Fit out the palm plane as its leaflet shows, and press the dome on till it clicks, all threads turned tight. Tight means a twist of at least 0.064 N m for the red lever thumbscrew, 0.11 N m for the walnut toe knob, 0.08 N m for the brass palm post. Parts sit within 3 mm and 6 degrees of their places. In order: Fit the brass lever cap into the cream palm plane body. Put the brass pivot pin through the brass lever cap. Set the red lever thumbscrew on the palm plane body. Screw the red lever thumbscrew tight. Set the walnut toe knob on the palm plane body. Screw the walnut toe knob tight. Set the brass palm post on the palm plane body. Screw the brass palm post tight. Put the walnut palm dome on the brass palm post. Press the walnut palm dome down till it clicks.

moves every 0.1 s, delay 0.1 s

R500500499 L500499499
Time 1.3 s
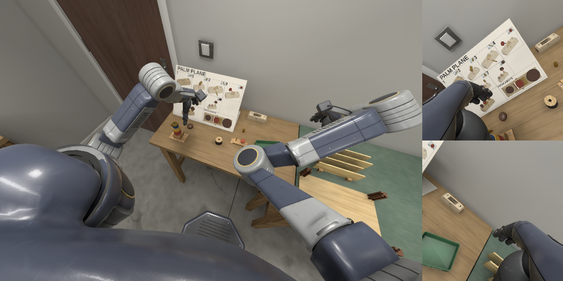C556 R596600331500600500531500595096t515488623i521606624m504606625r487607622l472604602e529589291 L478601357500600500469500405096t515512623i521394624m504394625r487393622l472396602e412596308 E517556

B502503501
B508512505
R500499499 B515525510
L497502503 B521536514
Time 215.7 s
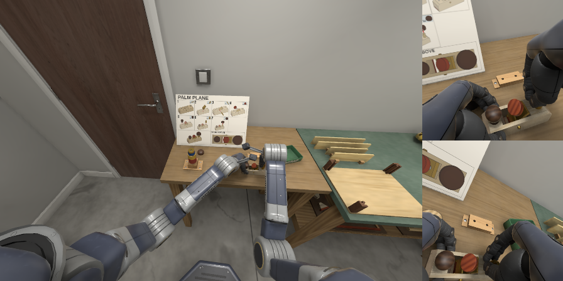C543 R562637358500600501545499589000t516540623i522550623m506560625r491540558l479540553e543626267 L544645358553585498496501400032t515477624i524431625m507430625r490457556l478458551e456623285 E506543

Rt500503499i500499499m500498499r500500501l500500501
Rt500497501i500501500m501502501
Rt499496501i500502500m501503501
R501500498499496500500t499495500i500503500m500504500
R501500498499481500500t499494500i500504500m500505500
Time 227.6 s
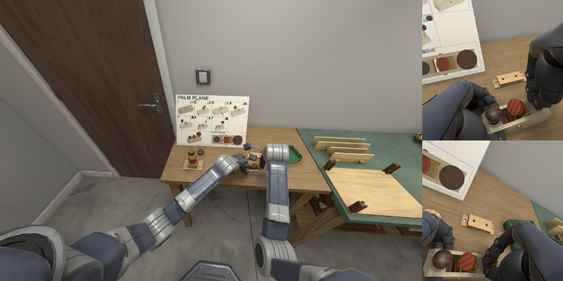C543 R563637358499600501543500590005t514534624i522546623m507563626r491540559l479540553e544626267 L544645358553585499496501400032t516477624i524431625m506431625r490457556l478458551e455623285 E506543

R501500497500467500500t501494500i502514502m500505500r500500502l500500502
R501500497500460500500i502516501m500501500
R500499498500459500500t501497500i501519500
R499499498500459500500i499509500r500500502l500500502
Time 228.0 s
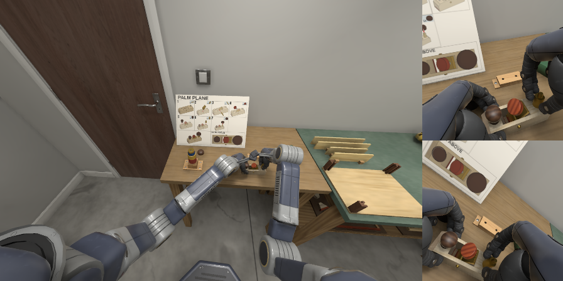C543 R564638357500600500496500600020t515529624i525561625m507567626r491540561l478540555e549625269 L544645358553585499496501400032t516477624i524431625m506431625r490457556l478458551e455623285 E506543

R499499498501459500500i499501501m500499500
R500499498501459500500r500500502
R500499498500462500500r500500502l500500502e513485524
R500499498500476500500
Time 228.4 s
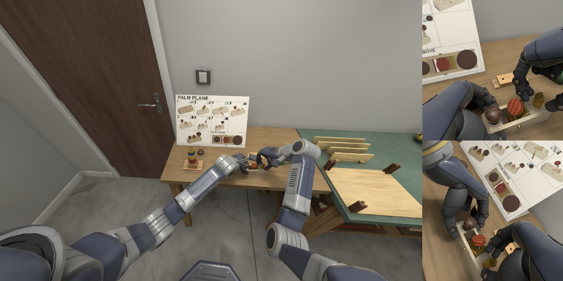C543 R564638356500600500438500579022t515528624i524566626m507565626r491540563l478540557e555620277 L544645358553585499496501400032t516477624i524431625m506431625r490457556l478458551e455623285 E506543

Rr500500502 Lt500467489m500515495
Rr499500502l501499502
hold
Rt500503501i500495500m500495500r500500501
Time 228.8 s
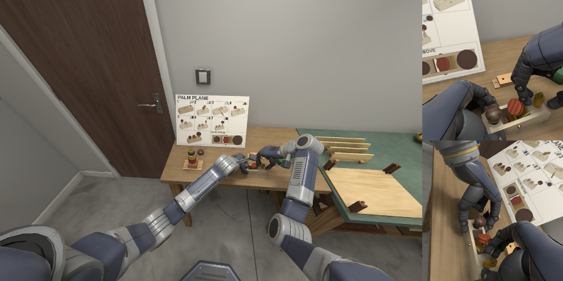C543 R564638356500600500428500569022t515528624i524565626m507565626r490540566l479539560e556619279 L544645358553585499497501400032t516477624i524431625m507430625r490457556l478458551e455623285 E506543

Rt500504501m500494500
R499500499t500505500i500494500m500494500
Rt500506500i500494500m499499500
Rt500506500i500494500m499500499
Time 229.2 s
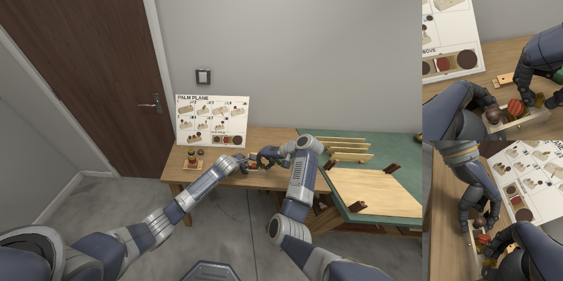C543 R564638356500600500428500570012t515533625i524558626m507561626r490540566l479539560e556619279 L544645358553585499497500400032t516477624i524431625m507430625r490457556l478458551e455623285 E506543

Rt500501500i500494500
R499499499500502500500t500502499i500495499m500498499
R498499500500514500500t501512496i499495498m500493498r500500499l500500499
R498500500500526500500t502522492i498492496m500488495r500500497l500500497
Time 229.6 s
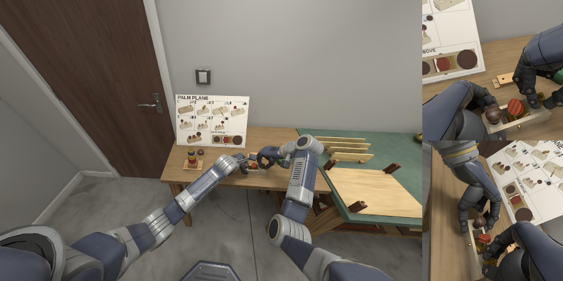C543 R564638356500600500435500576006t515535625i524551625m506561626r490540566l479539560e555620277 L544645358553585499497500400032t515478624i524431625m507431625r490457556l478458551e455623285 E506543

R498499500500531500500t503529488i497490495m499485494
R498499501500532500500t503527488i498492496m499485493r500500497l501500497
R498499502500533500500t504524490i499496498m499485493r500500497l501501497
R499499502501533500500t506526489i499497498m499484492r500500497
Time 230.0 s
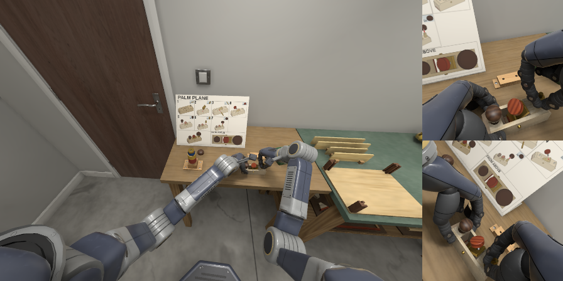C543 R563638356499600500478500597000t513538624i522545622m507561626r490540562l479539556e550625270 L544645359553585499497500400032t516477624i524430625m507430625r490457556l478458551e455623285 E506543

R501499502501533500500r500500497l500500498
R501499502500534500500i499496498m498483492r500500497l500500498
R502500501499534499500t507526489l500500498
R503499501500531499500
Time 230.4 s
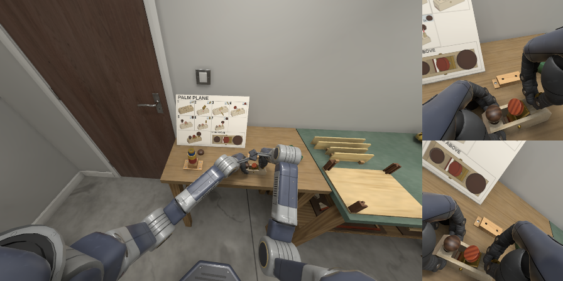C543 R562638357499600500527500596000t515542623i522548623m505557624r491540559l479540553e545626266 L544645358553585498496501400032t515477624i525431625m508430625r490457556l478458551e456623285 E506543

R503498500500519499500t503523489i498492497m500488494r499501498l500501498
R502499498500507499500m501493497 Lt504467488i497516495m498516494
hold
Ri498489495m500493497r500502499l500501499
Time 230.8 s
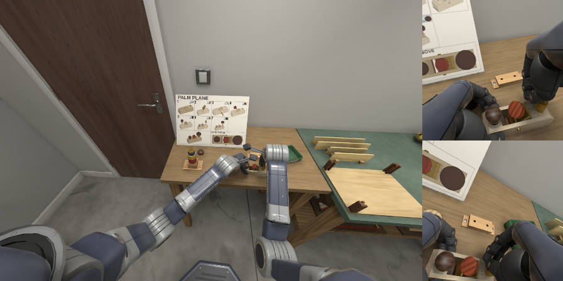C543 R563638358499600501544499590000t515545622i523551624m507552623r490541557l478541551e544626266 L544645358553585498496501400032t513477624i524431625m508430625r490457556l478458551e456623285 E506543

Rr500501500l500501500
Rt502512494i498495497m499498498r500500501l500500501
R501500498499499500500t500496500i499506500m500506501r500499506l501498506
Rt500485502i499512501m500512502l501498504
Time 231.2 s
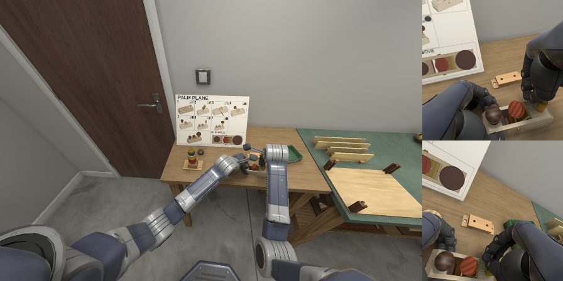C543 R563638358499600501543499590000t516545622i524552624m506553623r490541558l478541553e544626266 L544645358553585498496501400032t513477624i524431625m508430625r490457556l478458551e455623285 E506543

R501500498499497500500t499484503i501513502m500512503l500498506 Lt505467488
R501500498499482500500t498483503i500509501r500500502
R501500497499467499500t497488502r500500502l500500503
R501499498500460499500t499494500r500500502
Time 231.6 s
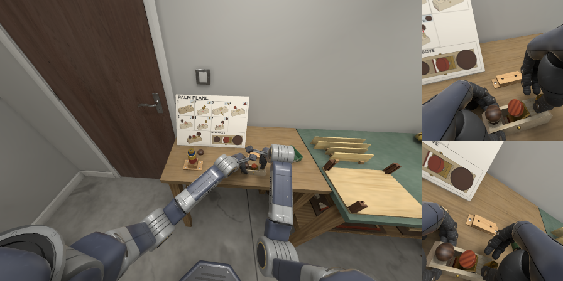C543 R563638357500600500511500599023t515526625i524564625m506565626r490541564l478539559e546626267 L544645358553585498496501400032t515477624i524431625m507430625r490457556l478458551e455623285 E506543

R500499498501459500500t500500499r500500502l501500501
R500499498500459501500t500503500r500500502
R500499498500459500500t500503500e512489521
R500499498501459500500
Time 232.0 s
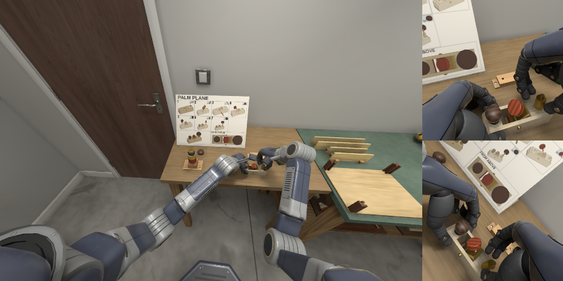C543 R563638357500600500457500590022t515528625i524564625m506565626r490540565l479539560e552623273 L544645358553585498496501400032t515477624i524431625m507430625r490457556l478458551e455623285 E506543

R500499498500462500500
R501499498500477500500
R500499499 Lt505467488m498516493
R499500499500499500500
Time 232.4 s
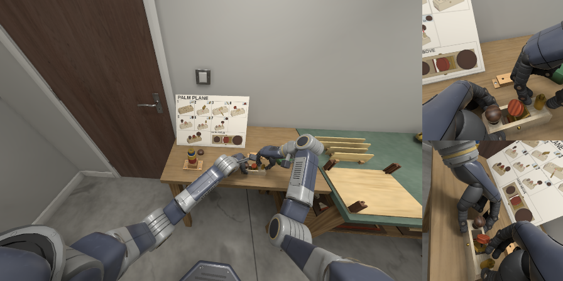C543 R564638356500600500428500569021t515528625i524564625m506565626r490540566l479539560e556619279 L544645358553585498496500400032t515477624i524431625m507430625r490457556l478458551e455623285 E506543

hold
hold
R499499497500503500500t500505500i500497500m500495500
R499500496500505500500i500496500
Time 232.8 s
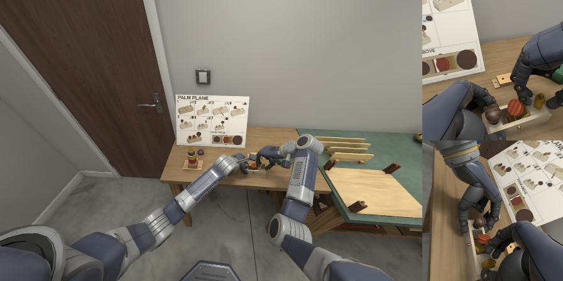C543 R563637356500600500430500571017t515531625i524563625m506563626r490540566l479539560e556620278 L544645358553585498496501400032t515477624i523431625m506430625r490457556l478458551e455623285 E506543

R499500496500504500500t500505500i500496500m500494500
R499500498t500505500i500496500
Rt500505500i500496500m500499499
R499500499500502500500t500505500i500496500
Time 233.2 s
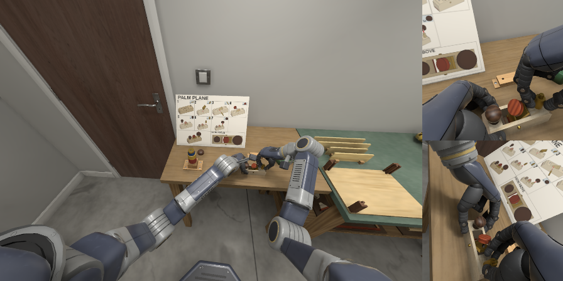C543 R563638355500600500431499573010t515535625i524559625m506561626r490540566l479539560e555620277 L544645358553585498496501400032t515477624i523431625m506430625r490457556l478458551e455623285 E506543

R499500500500514500500t500500499i500495500
R498500500500526500500i500495500
R498499500500531500500i500495500
R499499501500533500500t500505499i499499499m500497499
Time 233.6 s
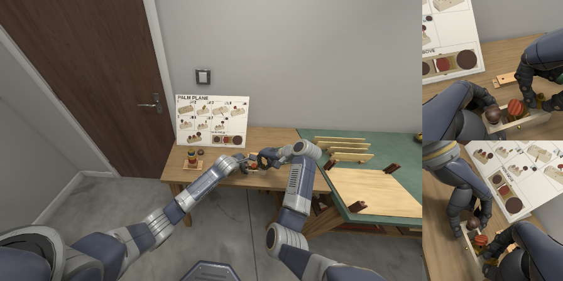C543 R563638355499600500458500591008t515535624i524553625m506562626r490540566l479539560e552624271 L544645358553585498496501400032t516477624i523431625m506430625r490457556l478458551e455623285 E506543

R500500501500533500500t501516495i498495497m500492496r500500498l500501498
R499500500500532500500t502524491i498492496m500488495r500500497l501500497
R499499501500533500500t502525490i498491496m499486494l501500497
R500499501500533500500t503523490r500500497l501500497
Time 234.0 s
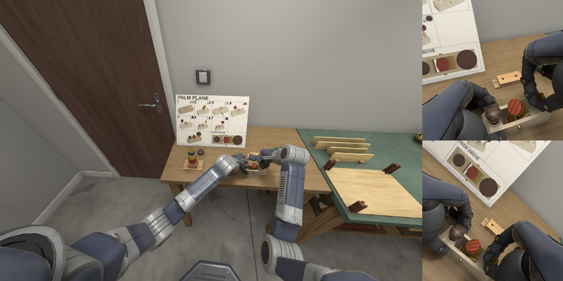C543 R563638356499600500514500599000t515540623i522548623m507563626r490540563l479539557e547626266 L544645358553585498496501400032t516477624i523431625m506430625r490457556l478458551e455623285 E506543

R501499501500533500500m498484493r500500497 Lt503467488
R502499501500531500500t503522490i499493497m499483492l500500498
R502499500500519500500r500500497l500500498
R502500499499507499500
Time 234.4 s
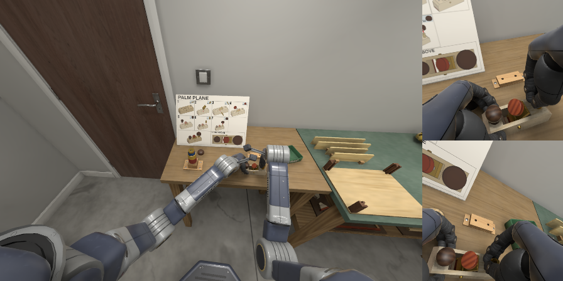C543 R563638357499600501547499588000t516541623i523549623m507561625r490540559l479539554e544626266 L544645358553585498496501400032t516477624i523431625m506430625r490457556l478458551e456623285 E506543

R502499498t502522490m499485493r500501497l500501498
Rl500501498
R502499498500500500500t502517493i498494497m499489495
Rt500506498i499498499m499496498r500500501l500499501
Rt500499500i500501500m500501500r500499501l500499501
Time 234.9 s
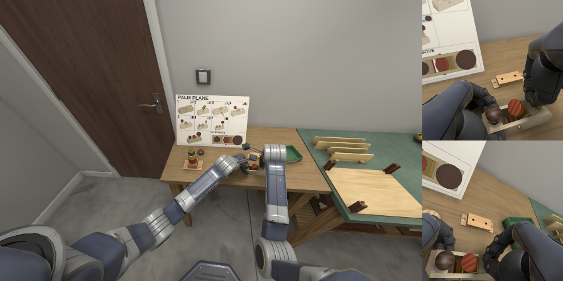C543 R563638357500600501548499588000t516541623i523549623m507561625r490541557l479540552e544626266 L544645358553585498496501400032t515477624i523431625m506430625r490457556l478458551e456623285 E506543

R502500498499499500500t500498500i500502500m500502500r500499501
R501500498499496500500t499497500i500503500m500503500
R501500498500482500500t499496500i500504500m500504500
R501500498500467500500t498491500i501511501m500506499r500500502l500500503
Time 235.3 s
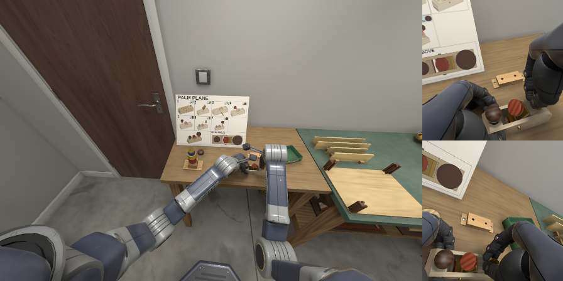C543 R563638357500600500542500591005t517538623i523552624m507564626r491540558l478539553e545626266 L544645358553585498496501400032t515477624i523431625m506430625r490457556l478458551e455623285 E506543

R501500497500460500500t498490500i501511501m500503499r499501504
R500499497500459500500t499493501m500499500r500501504l501499503e509496510
R499499498500459500500t499497501i500504501r500500504l501499503
R499499498500459500500t500500501r500499503
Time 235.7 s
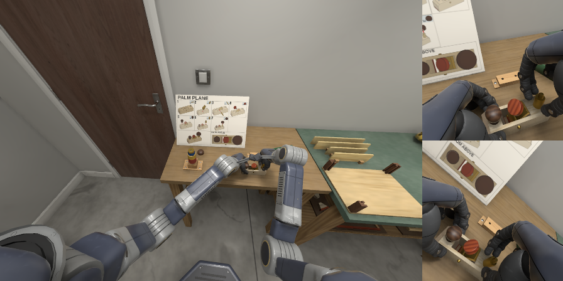C543 R563638356500600500485500599022t515528624i524563625m507567625r490541562l479539556e549625269 L544645358553585499496501400032t516477624i523431625m506430625r490457556l478458551e455623285 E506543

R500499498500459500500t500501500r500500502
R500499498501462501500r500500502l500501501 Lt502467488
R500499498501476501500
Rl500501501
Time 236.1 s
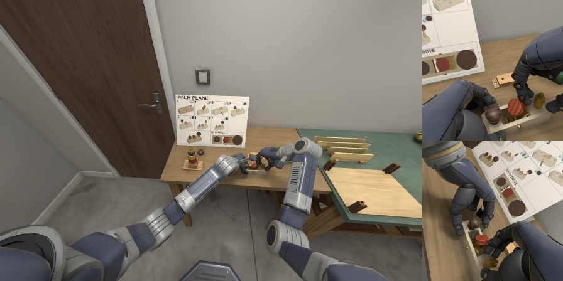C543 R563638355499600501433499574021t515529624i524564625m507565625r490540565l479539558e555621277 L544645358553585498496501400032t515478624i523431625m506431625r490457556l478458551e455623285 E506543

R499499499
hold
Rt500504500i499496500m500495500
R500499500500499500500t500505500i499495500
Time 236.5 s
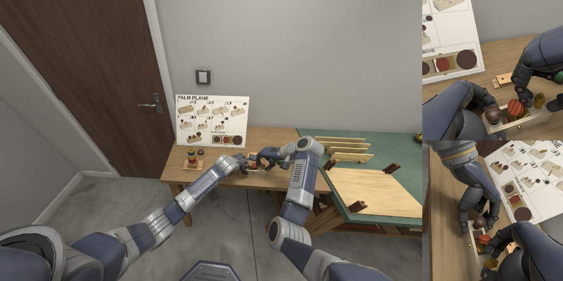C543 R563638355499600501431499572019t515530624i524563625m507564625r490540566l479539559e555620277 L544645358553585498496501400032t515478624i523431625m506431625r490457556l478458551e455623285 E506543

R500499500500498500500i500495500m499494500
Rt500504500i500495500m499499500
R499500500500499499500t500504500i500495500
Rt500504500i500495500m500500499
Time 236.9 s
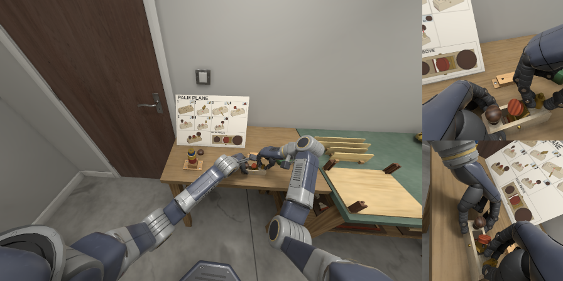C543 R564638355500600500429499571010t515534625i524557626m506562626r490540566l479539559e556620278 L544645358553585498496501400032t515478624i523431625m506431625r490457556l478458551e455623285 E506543

R499500500500502500500t500499500i500495500
R499499500500514500500t500502499i500497500m500498499
R499499500500526500500t501512496i499496498m500494498r500500499l500500499
R498500500500532500500t502522492i498493496m500489496r500500497l500500497
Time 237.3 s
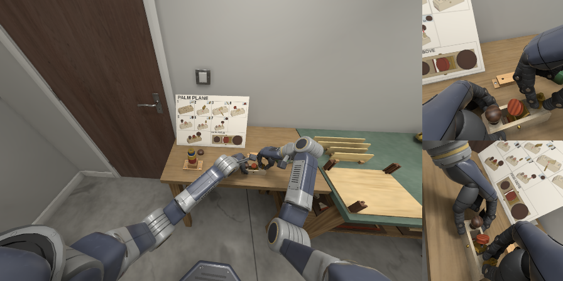C543 R563638356500600500445500584006t516536624i523552625m506562625r490540566l479539559e553622274 L544645358553585499496501400032t515478624i523431625m506431625r490457556l478458551e455623285 E506543

R498500500500533500500i498493496l501500497
R498499501500532500500i499496498m499488495r500500497
R499499502500533500500t501516494r500500497l501501498
R500499501500533500500t501512496i500499500m499489496l500500498
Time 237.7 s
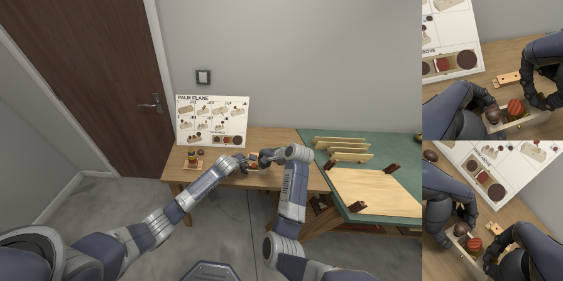C543 R563638356499600500492500600001t515539624i523548623m507562626r490540562l479540556e549626268 L544645358553585499496501400032t516477624i523431625m506431625r490457556l478458551e456623285 E506543

R501500501500533500500t501510496m499490496r500500497l500500498
R502500501500533500500t501512496i499498499m499489495r500500497l500500498
R503500500500531500500t501515494i499496498m499488494l500501498
R503500499499519499500t501518493i499495498m499487494r499501498l500501498
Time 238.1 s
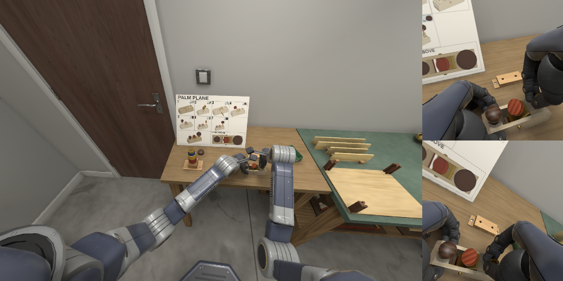C543 R563638357499600501540499592000t517540623i523550624m507560625r491540559l479540553e545626266 L544645358553585498496501400032t515477624i523431625m506430625r490457556l478458551e456623285 E506543

R502499498499507499500t501521491i498493497
Rt502523489i498492496m498488494r500501498l500501499 Lt501467488i499516495m499515494
Rr500501499l500501499
Rt501517492i499493497m499490495
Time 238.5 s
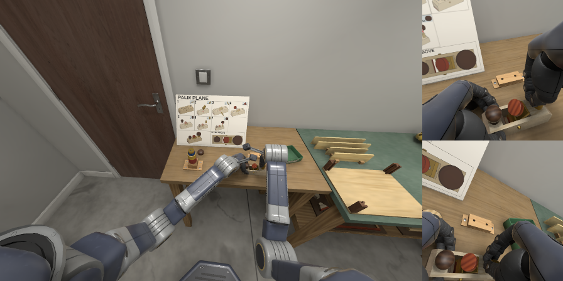C543 R563638357500600501545499589000t517543622i523550624m506557624r490541557l478541551e544626266 L544645358553585498496501400032t514478624i524431625m506430625r490457556l478458551e456623285 E506543

Rt500504499i499497499m501499500
Rt500496501i499499499m501506502r500499501l500499501
R501500498499499500500t499494501i499500499m501507502
R501501498499496500500t499490501i500506500m501509501r500499502l500499502
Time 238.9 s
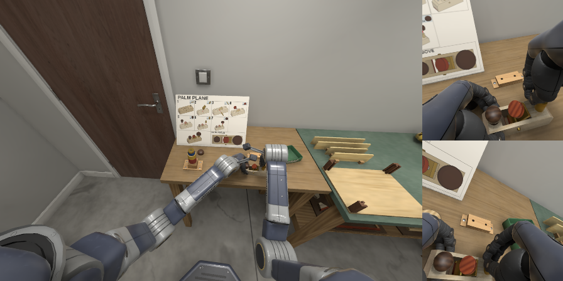C543 R563637357500600501545499589000t518542623i523552624m507560625r490541557l478541552e544626266 L544645358553585498496501400032t514478624i525432625m506430625r490457556l478458551e455623285 E506543

R501501497499482500500t498487502i501510501m500506501r500500504l501498503 Lt504467489i497515496m499516494
R501501497499467500500t496485502i500510501m500503500r500499504l501499505
R501500497500460500500t496488501i500507501e509499505
R500499497500458500500t498496500r500501504l500500503
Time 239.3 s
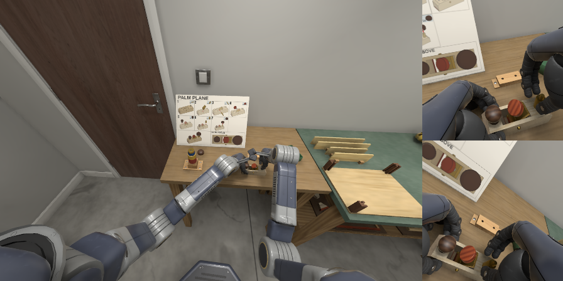C543 R563638357500600500505500600022t515527624i524563625m507565625r490539562l479539557e547626267 L544645358553585498496500400032t515477624i524431625m506430625r490457556l478458551e455623285 E506543

R500499498500459500500t500501500r500501504
R500500498500459500500t500503500i500501500m499500500l500500502
R500499498500459501500
R500499498501462501500
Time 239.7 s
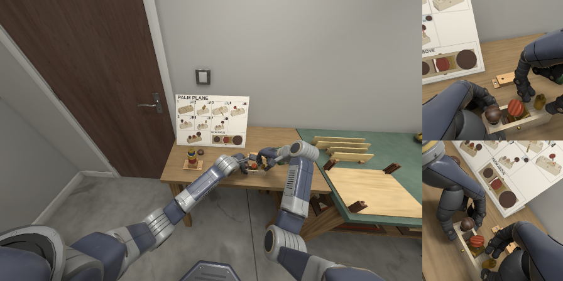C543 R564638356500600500445500584022t515528624i524565625m506565625r490540566l478539559e553622275 L544645358553585498496500400032t515477624i524431625m506430625r490457556l478458551e455623285 E506543

R500499498501477500500
R499499499500492500500
R499499499
hold
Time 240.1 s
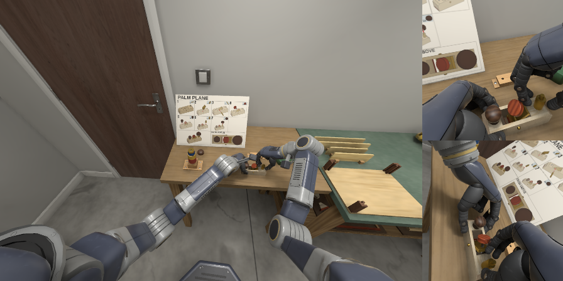C543 R564637356499600500429499570021t515528624i524565625m506565625r490540566l478539559e556620278 L544645358553585498496500400032t515478624i524431625m506430625r490457556l478458551e455623285 E506543

hold
hold
R499500498500502500500t500505500i500496500m500496500
R499500497500504500500
Ri500495500m500496500
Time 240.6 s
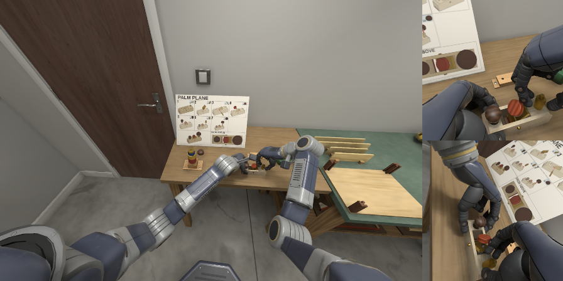C543 R564638355499600500431499573015t515532624i524562625m506562625r490540566l478539559e556620277 L544645358553585498496500400032t515478624i524431625m506430625r490457556l478458551e455623285 E506543

Rt500504500i500495500m500496500
Rt500504500i500495500m501500500
R500499499500502500500t500504500i500495500m500501500
R499500499500514500500t500499500i500495500
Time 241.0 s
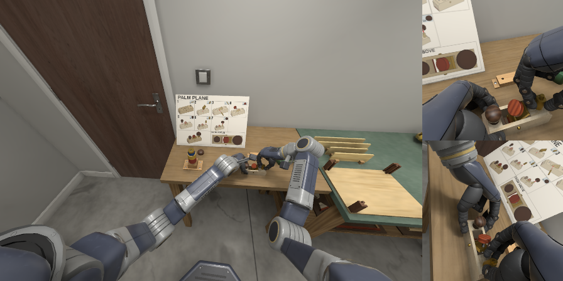C543 R564638355499600500433499574010t515535625i524556625m506562626r490540566l478539559e556621277 L544645358553585498496500400032t515478624i524431625m506430625r490457556l478458551e455623285 E506543

R498500500500526500500i500495500
R498499500500531500500t500505498i499498499m500497499
R498499500500533500500t502517495i498495497m500492497r500500498l501500499
R499500501500533500500t503526490i498491495m500488494r500500497l501500497
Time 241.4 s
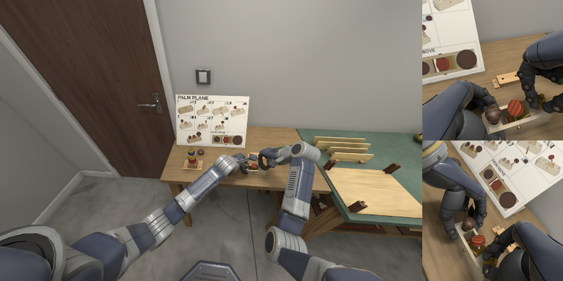C543 R563638355499600500471500596005t515537624i523551624m506562626r490540565l479539559e551625269 L544645358553585498496500400032t515477624i524431625m506430625r490457556l478458551e455623285 E506543

R499499501500532500500t503526489i498490496m499486494
R499499501500532500500t501520492i499494498m499487494r500500497l501500497
R500499501500533500500t502516494i499497499m499487495r500500497l500500498
R500500501500533500500t503518493i499497498m499487494l500500498
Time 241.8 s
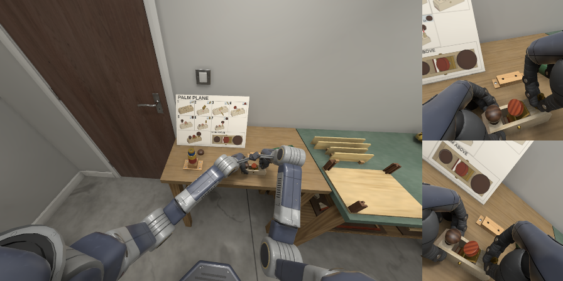C543 R563638356499600501520500598001t514539624i523547623m507563626r490540561l479539555e546627265 L544645358553585498496501400032t515477624i524431625m506430625r490457556l478458551e456623285 E506543

R501500501500531500500t504520492m499486494r500500497l500500498
R501499500499520499500t504522490i498495497m498485493l500501498
Rt504523490m499484493r500501497l500501498
R502499499500501500500i498494497l500501498
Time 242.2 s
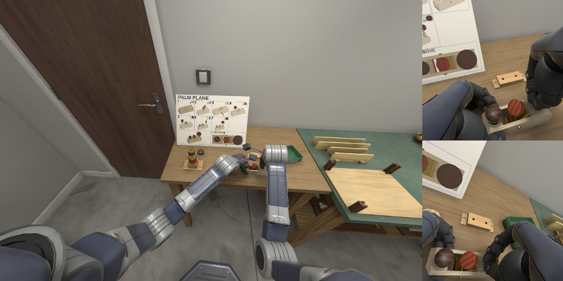C543 R563638356500600501548500588001t514540623i522548623m506563626r491540558l479540553e544626266 L544645358553585498496501400032t515477624i524431625m506430625r490457556l478458551e456623285 E506543

hold
Rr499501499l500501499
Rt503518493i500495498m498488495
Rt501506498i500498499m499496498r500501500
R502500499t500499500i500501500m500501500r501499501l500499501
Rt500498500i500502500m501502500
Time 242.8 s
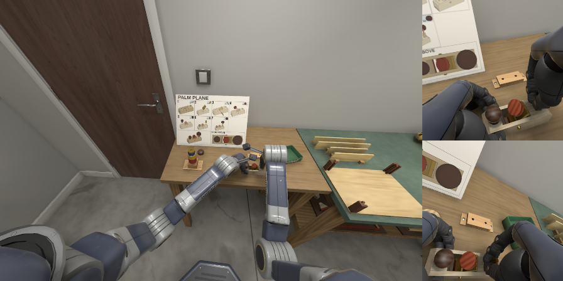C543 R563638357499600501548499588003t515538624i522548623m507563626r490542557l478541551e544626266 L544645358553585498496501400032t515477624i524431625m506430625r490457556l478458551e456623285 E506543

R502500498499496500500t500497500i500504500m500503500
R501500498499482500500t500497500i500505501m500504500e502500500
R501500498500467500500t500492500i501513502m499504500r499500503l500500502
R501499498501460500500i501516503m499501500r499499504l500500503
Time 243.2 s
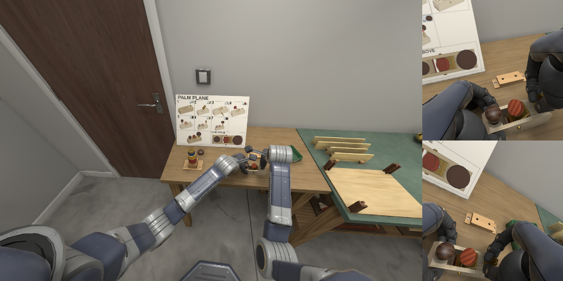C543 R563638356499600500524500597012t515534624i522554623m508568626r491541558l478540553e545626266 L544645358553585498496501400032t515477624i524431625m506430625r490457556l478458551e456623285 E506543

R501499497500458500500t500495500i502516502m499497499l500499503
R500499497500458500500i501506501r500499503l501498503
R500499498501459500500i501500500l501499503
R500499498501459500500i500497500m500499500r500500502l501499503
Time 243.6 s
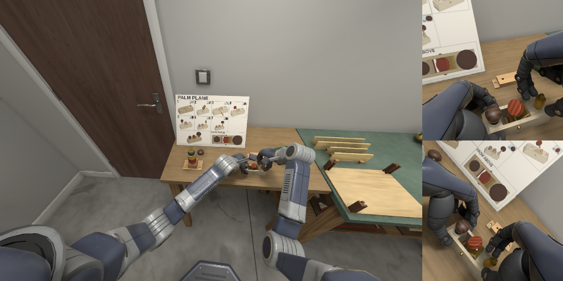C543 R563638355500600500462500592022t515529624i524567625m507565625r490539563l479539557e551624271 L544645358553585498496501400032t515477624i524431625m506430625r490457556l478458551e455623285 E506543

R500499498500462500500r500500502
R500499499500477501500l500500502
R500499499500492501500r500500502
Rr500501501
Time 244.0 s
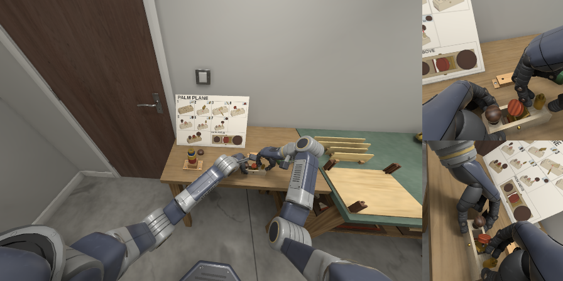C543 R564638355499600500431499572021t515529624i524565625m507565625r490539565l479539559e556620277 L544645358553585498496501400032t515477624i524431625m506430625r490457556l478458551e455623285 E506543

R499499499r500501501
Rt500503500i500496500m500496500
Rt500504500i500495500
R500500500i500495500m500495500
R500500500500499499500t500503500i500495500m499500500
